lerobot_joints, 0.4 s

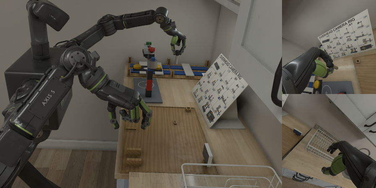R joints 118 87 -67 122 88 -96 38, 367 -383 1252, 17 -2 -99, 98 -10 17, 59, tips 15 10 124, 24 84 125, 6 84 125, -10 41 66, -21 39 60. L joints 119 51 -102 70 80 -75 41, 613 397 1199, 3 -2 -100, -93 -36 -2, 14, tips 14 -31 124, 24 -59 125, 6 -60 125, -10 -43 56, -22 -42 51. Torso joints 450. Base. Camera 361 -1005 1667, 4 89 -46, 100 -2 5
{"right_j1.pos": 117.6, "right_j2.pos": 86.7, "right_j3.pos": -67.4, "right_j4.pos": 121.7, "right_j5.pos": 87.6, "right_j6.pos": -95.9, "right_j7.pos": 38.4, "right_grip.pos": 62, "right_thumb_x.pos": 14.9, "right_thumb_y.pos": 9.5, "right_thumb_z.pos": 124.5, "right_index_x.pos": 24.2, "right_index_y.pos": 83.6, "right_index_z.pos": 125.5, "right_middle_x.pos": 6.3, "right_middle_y.pos": 83.8, "right_middle_z.pos": 125.1, "right_ring_x.pos": -9.6, "right_ring_y.pos": 40.6, "right_ring_z.pos": 66.4, "right_little_x.pos": -21.4, "right_little_y.pos": 39.2, "right_little_z.pos": 59.7, "left_j1.pos": 118.8, "left_j2.pos": 50.7, "left_j3.pos": -102.2, "left_j4.pos": 70.2, "left_j5.pos": 80.2, "left_j6.pos": -75.5, "left_j7.pos": 40.8, "left_grip.pos": 15, "left_thumb_x.pos": 14.2, "left_thumb_y.pos": -30.7, "left_thumb_z.pos": 124.2, "left_index_x.pos": 23.6, "left_index_y.pos": -59.2, "left_index_z.pos": 125.0, "left_middle_x.pos": 6.2, "left_middle_y.pos": -60.3, "left_middle_z.pos": 124.7, "left_ring_x.pos": -10.3, "left_ring_y.pos": -42.7, "left_ring_z.pos": 55.6, "left_little_x.pos": -21.9, "left_little_y.pos": -41.7, "left_little_z.pos": 51.0, "t1.pos": 449.8, "forward.pos": 0.0, "left.pos": 0.0, "turn_left.pos": 0.0}

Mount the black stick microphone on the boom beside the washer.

{"right_j1.pos": 117.6, "right_j2.pos": 86.6, "right_j3.pos": -67.4, "right_j4.pos": 121.7, "right_j5.pos": 87.5, "right_j6.pos": -95.9, "right_j7.pos": 38.4, "right_grip.pos": 62, "right_thumb_x.pos": 14.6, "right_thumb_y.pos": 9.3, "right_thumb_z.pos": 124.5, "right_index_x.pos": 24.2, "right_index_y.pos": 83.8, "right_index_z.pos": 125.5, "right_middle_x.pos": 6.3, "right_middle_y.pos": 84.3, "right_middle_z.pos": 125.1, "right_ring_x.pos": -9.6, "right_ring_y.pos": 40.7, "right_ring_z.pos": 65.9, "right_little_x.pos": -21.2, "right_little_y.pos": 39.2, "right_little_z.pos": 59.7, "left_j1.pos": 122.3, "left_j2.pos": 59.1, "left_j3.pos": -95.3, "left_j4.pos": 66.3, "left_j5.pos": 91.2, "left_j6.pos": -79.4, "left_j7.pos": 11.4, "left_grip.pos": 0, "left_thumb_x.pos": 16.2, "left_thumb_y.pos": -45.7, "left_thumb_z.pos": 120.0, "left_index_x.pos": 22.6, "left_index_y.pos": -51.9, "left_index_z.pos": 122.8, "left_middle_x.pos": 5.9, "left_middle_y.pos": -53.4, "left_middle_z.pos": 121.7, "left_ring_x.pos": -10.7, "left_ring_y.pos": -42.2, "left_ring_z.pos": 56.0, "left_little_x.pos": -21.5, "left_little_y.pos": -41.7, "left_little_z.pos": 51.0, "t1.pos": 449.9, "forward.pos": 0.0, "left.pos": 0.0, "turn_left.pos": 0.0}
